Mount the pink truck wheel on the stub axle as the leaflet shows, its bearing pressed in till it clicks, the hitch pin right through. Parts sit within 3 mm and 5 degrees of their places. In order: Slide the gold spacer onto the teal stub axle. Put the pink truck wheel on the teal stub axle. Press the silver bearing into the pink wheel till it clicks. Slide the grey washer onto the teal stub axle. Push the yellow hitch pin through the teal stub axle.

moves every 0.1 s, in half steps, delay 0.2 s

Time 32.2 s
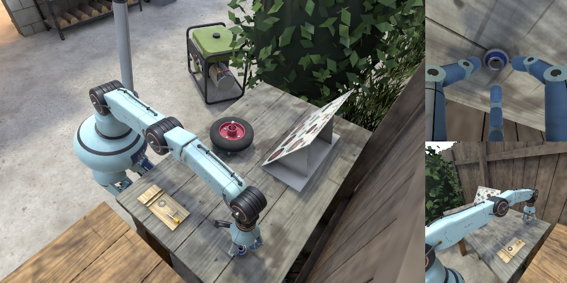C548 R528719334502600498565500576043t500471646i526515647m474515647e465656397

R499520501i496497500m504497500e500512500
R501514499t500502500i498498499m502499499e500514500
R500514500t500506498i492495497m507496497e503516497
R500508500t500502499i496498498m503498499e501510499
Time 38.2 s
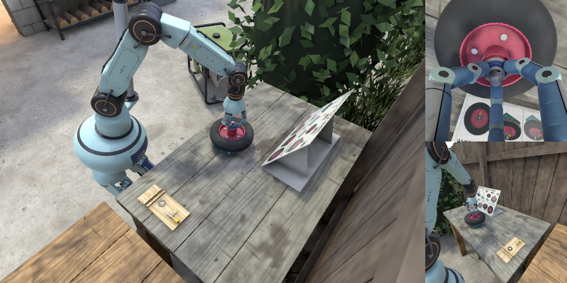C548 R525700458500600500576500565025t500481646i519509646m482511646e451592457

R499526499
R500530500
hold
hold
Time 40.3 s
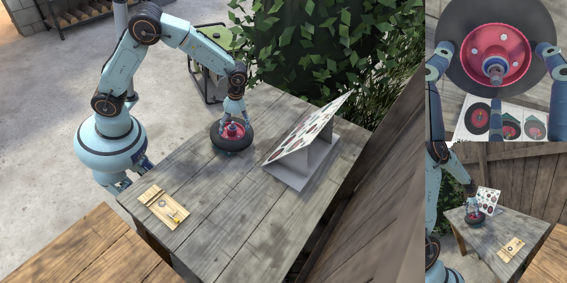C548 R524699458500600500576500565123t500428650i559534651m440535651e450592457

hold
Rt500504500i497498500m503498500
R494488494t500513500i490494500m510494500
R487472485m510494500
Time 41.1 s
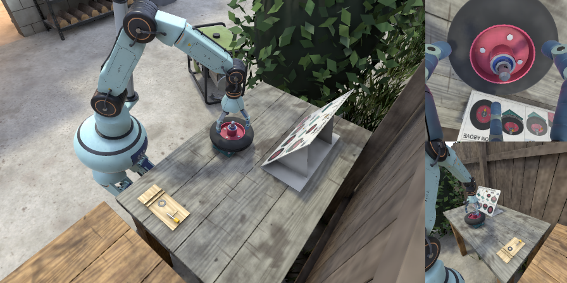C548 R521695454500600500577500564121t500432647i560534647m441534647e446589456

R433502423499508501500t500507500i490494500m511494500
R433506423499508501500t500508500i490494500m510494500
R433510423499510501500t500508500i490494499m510494497
R433512420499510501500t500508500i490494495m510494493
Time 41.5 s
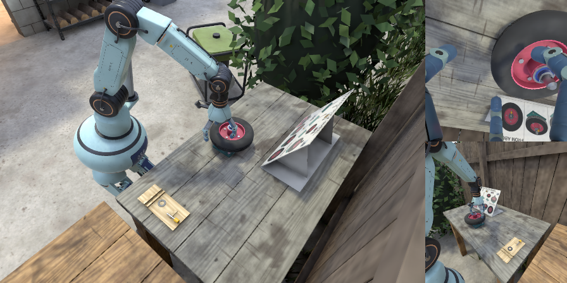C548 R507694438501600500580499560097t500439647i548527647m454527647e436584453

R436514423499508501500t500508500i489494491m511494489
R433516423499508501500t500508500i488494487m511494489
R433520423499510501500t500512494i491495491m504498494
R433522423499510501500t500512491i497498495m503498497
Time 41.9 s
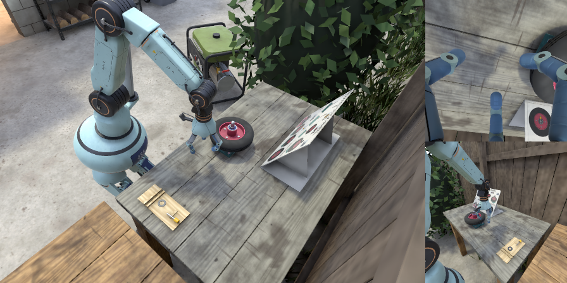C548 R493696421501600501584499554069t500449647i534520642m468519640e429582450

R434524424499508501500t500512489i498499499m502498499
R436524426497508503500t500510493i498499499m500500499
R434528424497508503500t500504500i494497498m504498498
R434534424499508501500t500498502i499499500m501499500
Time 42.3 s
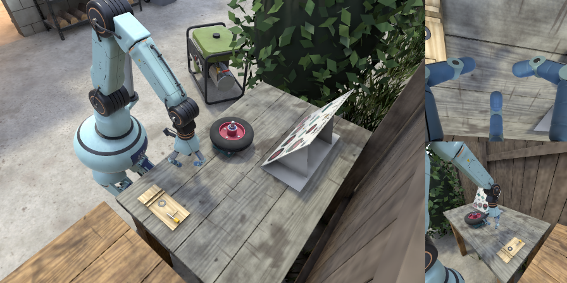C548 R478701404501600501588499548048t500465638i526515633m474515633e427582446

R437538427499508501500t500500497
R438544429499508501500t500503496i502501501
R446554436499508501500t500501498i499500499m502499499
R454560447497506500500t500503499i494497497m507497497
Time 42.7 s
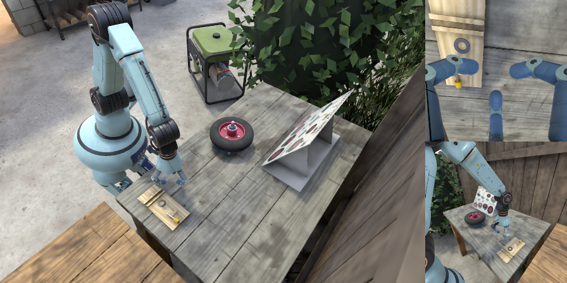C548 R464708388500600501590499543043t500468636i524514632m475514632e428584438

R470552465t500501499i501500500m500501500
R484542482499502501500m498501501
R496522496
R500508500
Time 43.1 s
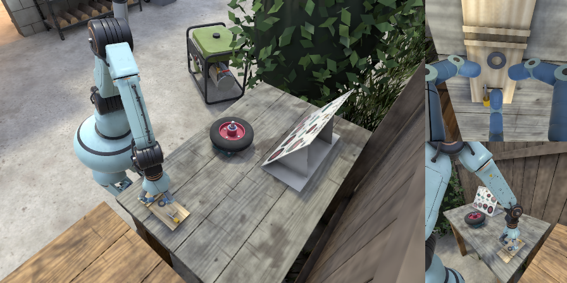C548 R454719377501600501592499539036t500471633i521512631m479513631e431589426

hold
hold
R509508503t500501500i499500500
R514518506
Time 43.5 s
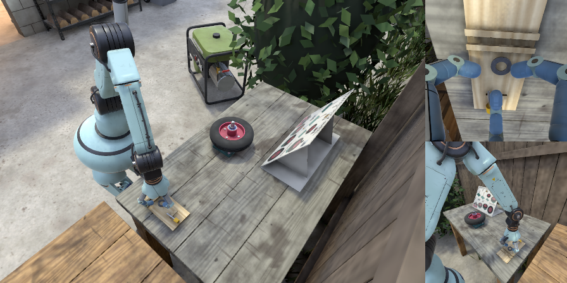C548 R454722376500600500592500538041t500471632i525514632m476514632e432591424

R511522506
R504522501
R500520500
R500516500
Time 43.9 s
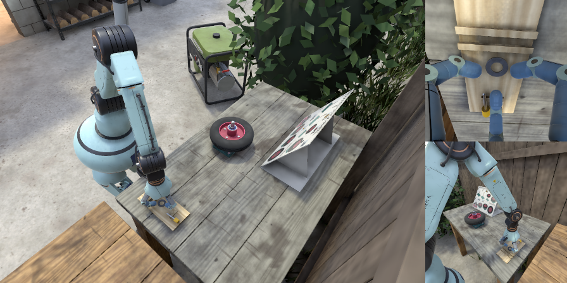C548 R456725377500600500592500538040t500472632i524514632m476514632e434592423

R500512500
R500506500
R500502500
Rt500505500i496498500m504498500
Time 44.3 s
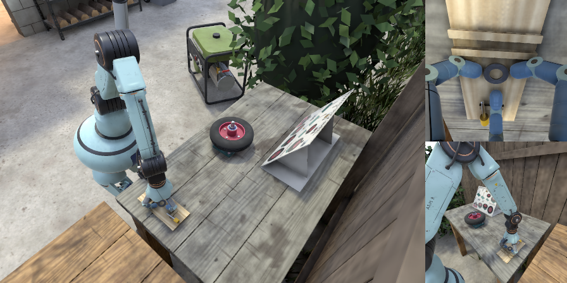C548 R456729377500600500592500538040t500472632i524514632m476514632e435594420

hold
Rt500504500m504498500
Rt500503500i496497500m504498500
Rm504498500
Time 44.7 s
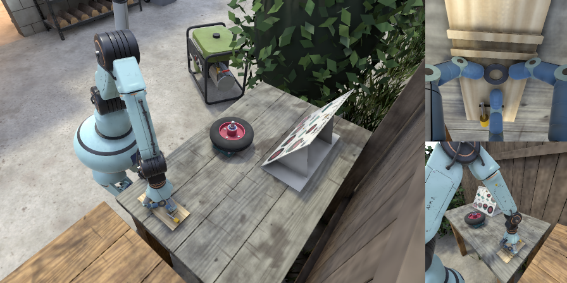C548 R456729377500600500592500538033t500476632i521513632m478513632e435594420

Rt500503500i496498500m504498500
Rt500498500i501500500m504498500
Rm504497500
Rm504497500
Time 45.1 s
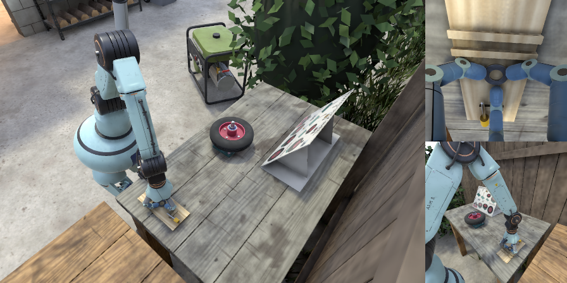C548 R456729377500600500592500538027t500478633i519511633m483510632e435594420

Rm501499500
Rt500503499i497498499m501499499
hold
Rm502499499
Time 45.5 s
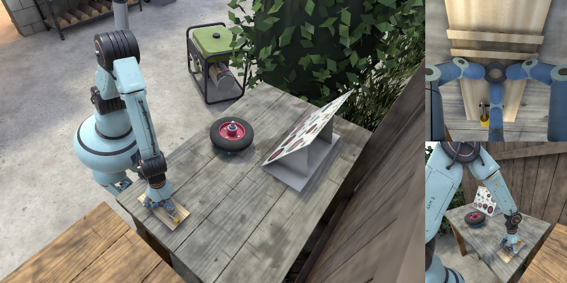C548 R456729377500600500592500538025t500476632i520511632m486508632e435594420

hold
Rm502499499
Rt500503499i496498498
hold
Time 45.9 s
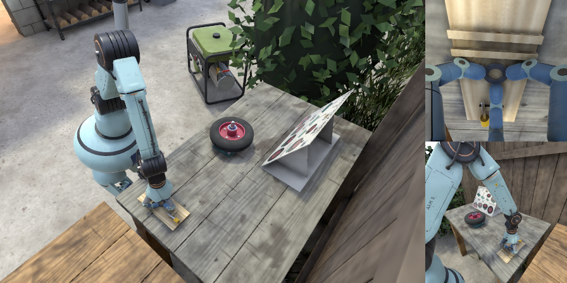C548 R456729377500600500592500538025t500477632i519511632m486508632e435594420

R500500500
R500488500i497497498
R501472501
R506450508
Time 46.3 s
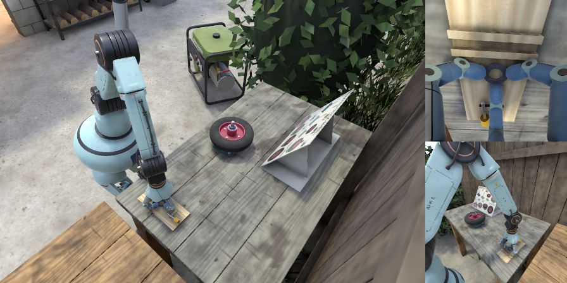C548 R456729377500600500592500538024t500477632i519512632m486508632e435594420

R513432515
R526422531
R540418545t500503499i496497498m503499498
R552426559
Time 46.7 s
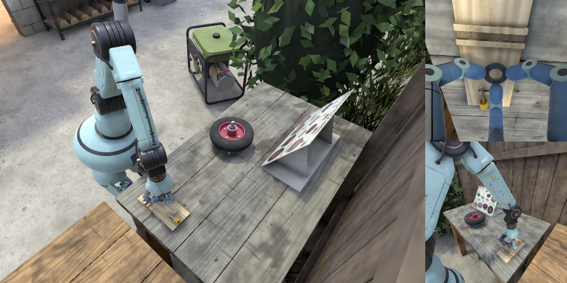C548 R457719379500600500592500538024t500477633i519511632m486508632e432589427

R559434566t500504498i495496497
R563444570m503498498
R567450574
R570458577
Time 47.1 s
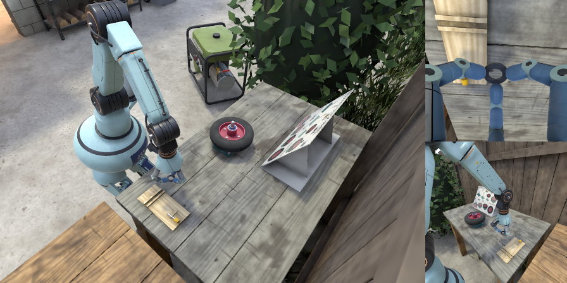C548 R467702391500600499592501538024t500477633i519511632m486508632e427583442

R569464578
R572468581
R572472581
R572476581
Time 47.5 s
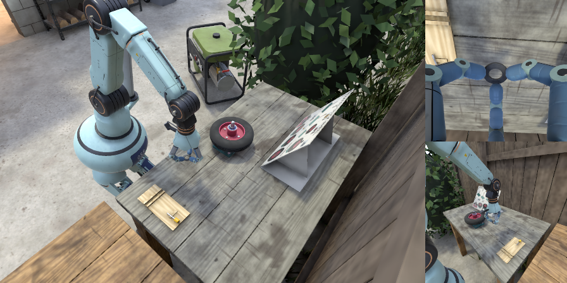C548 R482693407499600499592501538024t500477633i518511632m486508632e425580449

R572480581
R573484583503498497500
R574486584
R574490584
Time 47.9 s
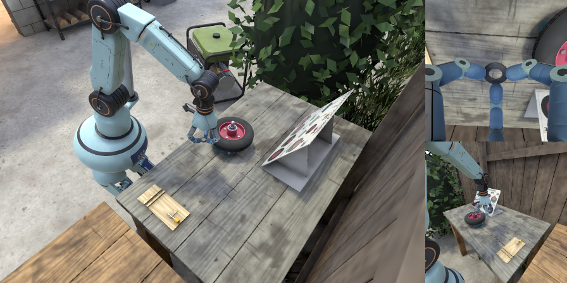C548 R497687425499600499592501538024t500477633i518511632m486508632e427581452

R576494585
R573500583
R569506578
R553514560
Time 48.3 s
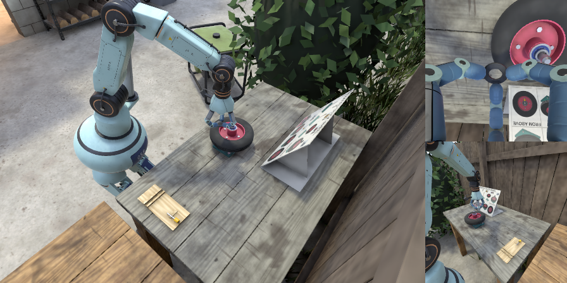C548 R513684443500600499592501539024t500477633i518511632m486508632e436584454

R537520542
R517514520
Rt500503498i497497498m502500499
hold
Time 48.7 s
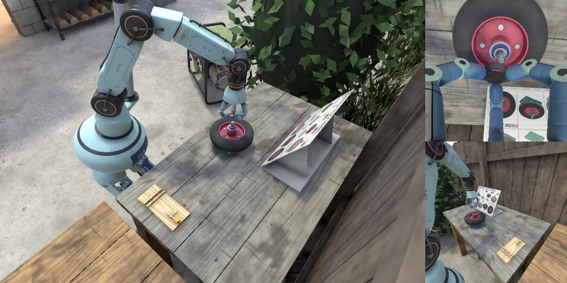C548 R525686457500600499592501539024t500477633i518511632m486508632e446589457

R500500500
R500504500m502499499
R501516499
R504528499
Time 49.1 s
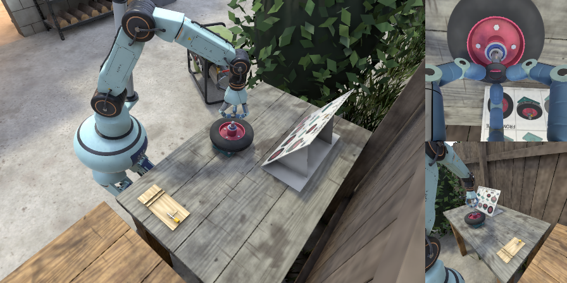C548 R525687457500600500592500539024t500477633i519512632m487508632e446589458

R504532499
R501532499i496496498
R500528500
R500520500t500504498
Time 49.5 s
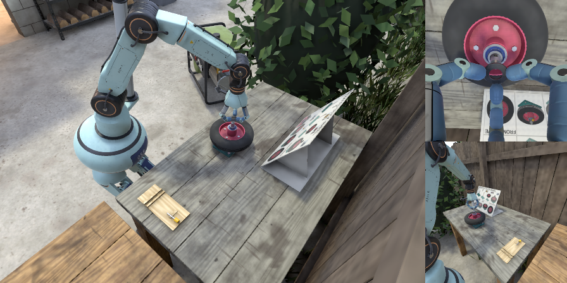C548 R526692457500600500592500539024t500477633i519512632m486508632e448590457

R500518500i496496497
R500520500
R500522500
R500520500
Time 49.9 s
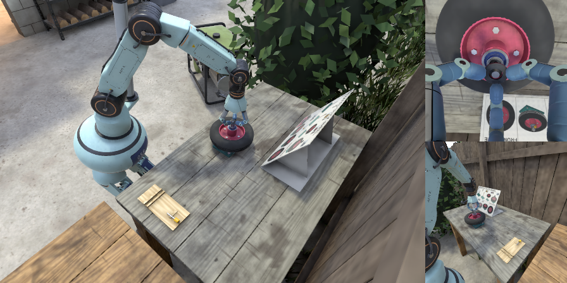C548 R526697457500600500592500539024t500477633i519512633m486508632e451592457

R500514500
R500506500t500503499i497497498
Rt500501499i499499499m501500499
R500502500t500499500i501501500m499501500
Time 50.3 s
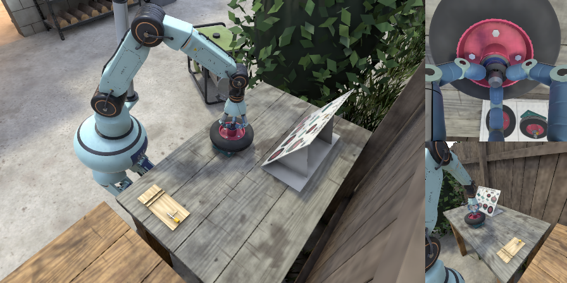C548 R526701457500600500592500539024t500477633i519512633m486508632e452593457

Rt500496500i503502500m497502500
Rt500494500i505503500m495503500
Rt500493500i507504500m488506500
Ri505502500
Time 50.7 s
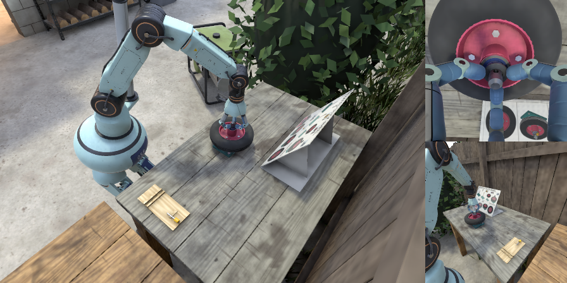C548 R526702457500600500592500539027t500476633i520512633m486509632e452593457

hold
hold
Ri501500500
hold
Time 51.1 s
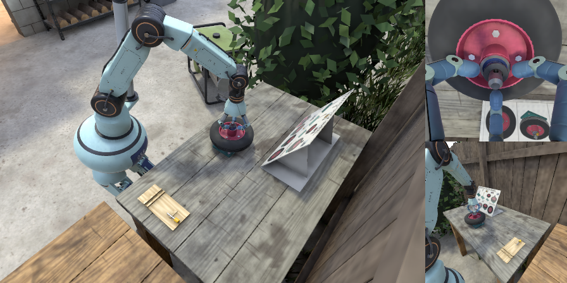C548 R526702457500600500592500539044t500469632i526515633m475515632e452593457

hold
R499474499t500509500i495497500m504498500
R494450492
R480448466t500505500m504498500
R467460440t500502500i496498500m504498500
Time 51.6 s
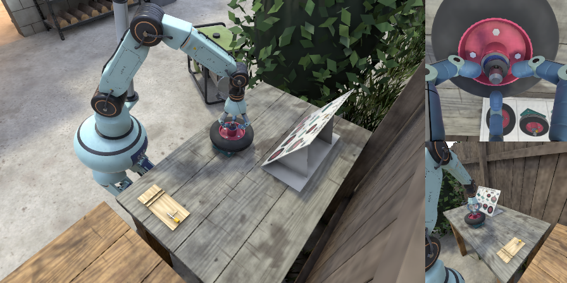C548 R526698457500600500592500539039t500474633i524514633m475514632e451592457

R458474420t500498500i499500500m500499500
R451486410t500501499i497498498m502498499
R445496404t500501500i499499500m502499500
R445504404t500501499i497498499m503499499
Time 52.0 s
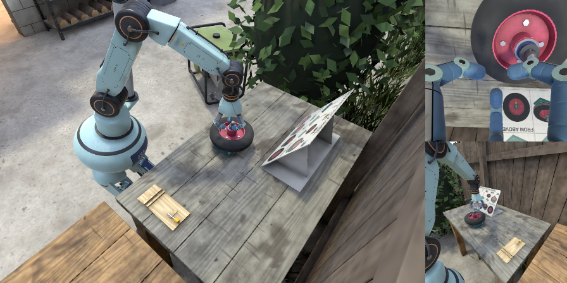C548 R518690443501600500592499539032t500476633i521512633m479512632e443587454

R447510403t500502499i495497498m504498498
R447514403t500501500i499500500m501500500
R447516403t500502499i498499499m503498499
R447518406t500500501i503502502m499501502
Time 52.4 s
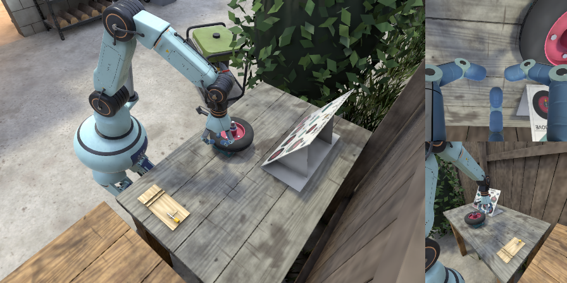C548 R506692422501600501592499539025t500478631i517509631m482511631e437585449

R447522406t500499501
R448524407i502501501
R448528407
R450530409
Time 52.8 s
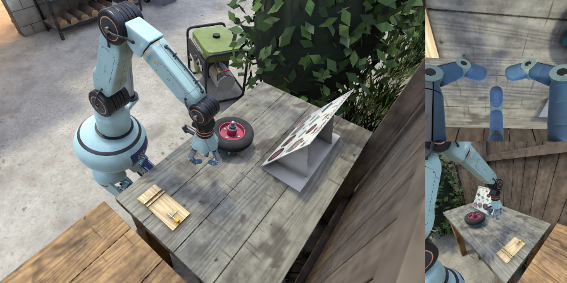C548 R495696401501600501592499539027t500478632i519511633m482511632e435585443

R450534409
R450540409
R451544413497500503500
R451550416
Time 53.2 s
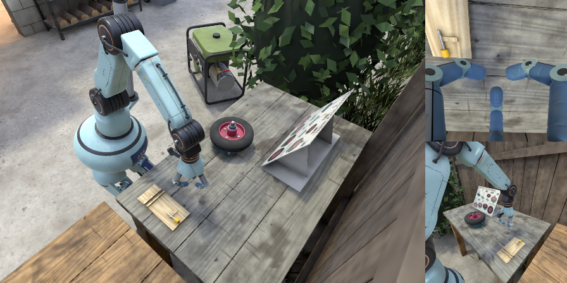C548 R483703381501600501592499539028t500478632i519511632m481511633e436589434

R455558423
R464564434
R477556458
R488544480
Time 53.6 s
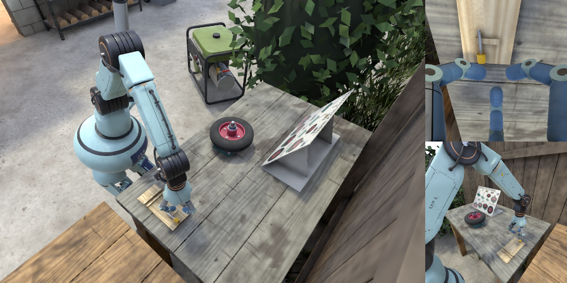C548 R473714363500600501592500539028t500478632i519511632m481511633e438595421

R497524494
hold
hold
R500508500
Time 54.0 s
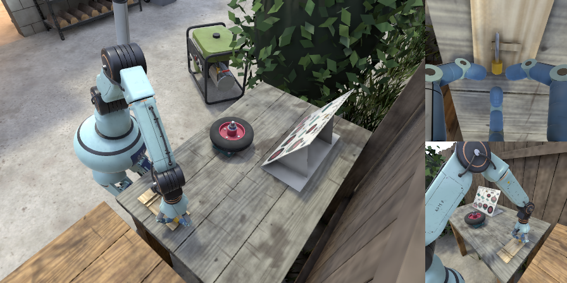C548 R471722359500600500592500539028t500478632i519511632m481511633e440601414

R501516501
R501520501
R500522500
R500520500
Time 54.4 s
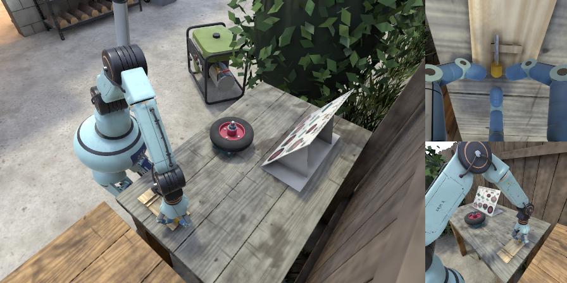C548 R471724359500600500592500539028t500478632i519511632m481511633e440601413

R500514500
R500510500
R500508500
hold
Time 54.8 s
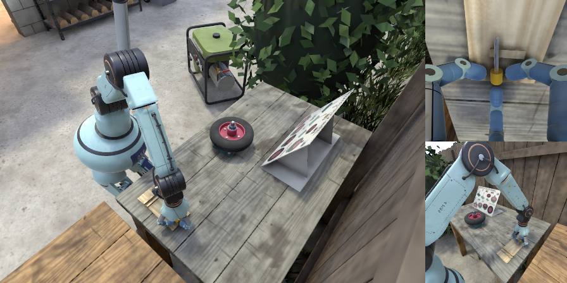C548 R471728359500600500592500539028t500478632i519511632m481511633e441603412

hold
Rt500505500i496498500m504497500
hold
Rt500505500i496498500m504497500
Rt500504500i496497500m505497500
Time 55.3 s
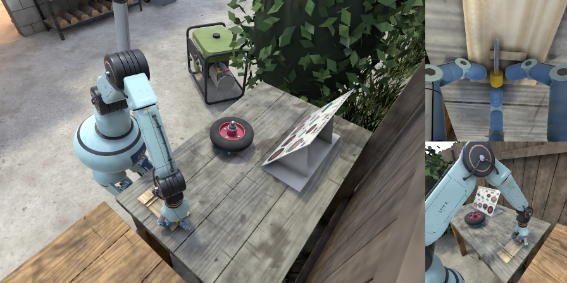C548 R471729359500600500592500539026t500479632i518510632m482511633e442604411

Rt500503500i496497500
Rt500498500i501500500m505497500
Rt500500499i499499499m501500499
Rt500504497i495497496m504498496
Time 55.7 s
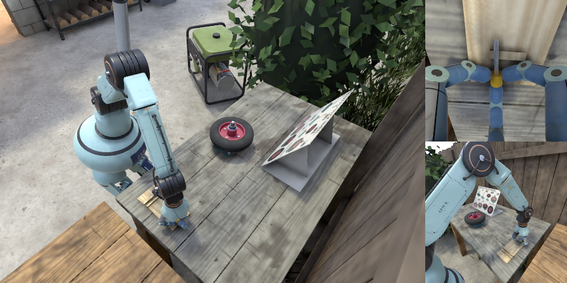C548 R471729359500600500592500539015t500484633i514508633m487507633e442604411

Rt500507496i490495494m507496494
Rt500507496i490494493m508495494
Rt500506497i492494494
Rt500504498i495494496m504498498
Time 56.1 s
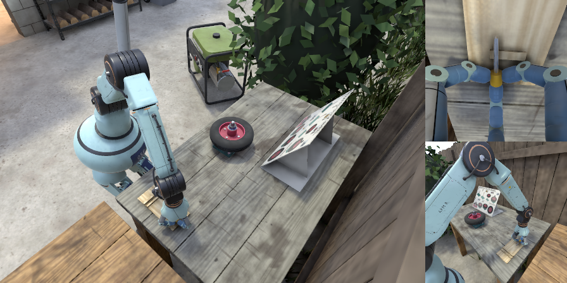C548 R471729359500600500592500539012t500485631i513508632m490506631e442604411

Rm501500500
Rt500505497
Ri496493496
R500496500
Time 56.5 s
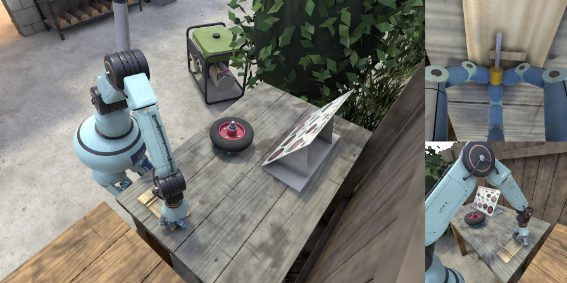C548 R471729359500600500592500539008t500485632i511509631m493504629e442604411

R501482501t500506497i495492496
R501466504500502500500m501500500
R506442517500510500500t500506496i495491495
R512424531500522500500m502499499
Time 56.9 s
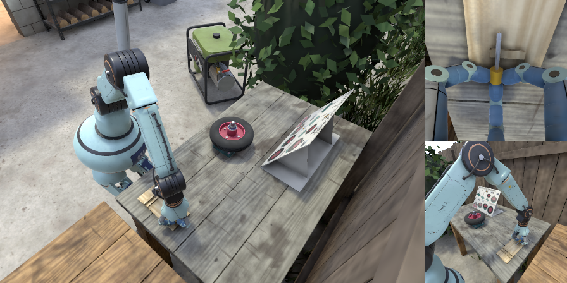C548 R471727359500600500592500539008t500485632i511508631m493504629e441603412

R517418548500536500500t500507495i494490494
R522418561501548499500m505497496
R525422569501558499500
R528426572501564499500
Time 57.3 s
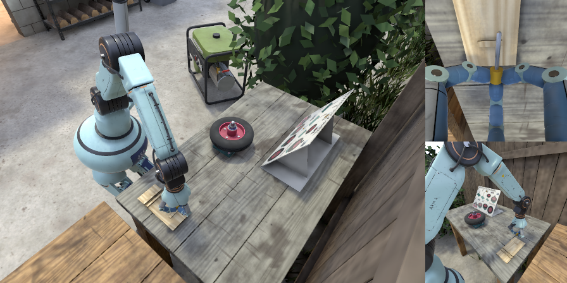C548 R474712365500600499597500524008t500485632i511508631m494504630e437595422

R529432579503566500500
R531438580503568500500
R532442582503570500500
R532444585503570500500
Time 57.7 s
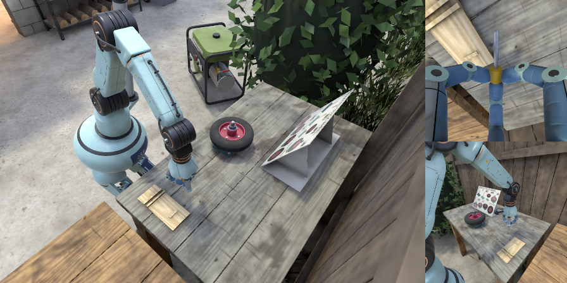C548 R479696381500600499598500478007t500485632i512507632m495503629e432586436

R532448587501572499500
R533452589501576499500
R535456590503578500500
R535460590504576499500
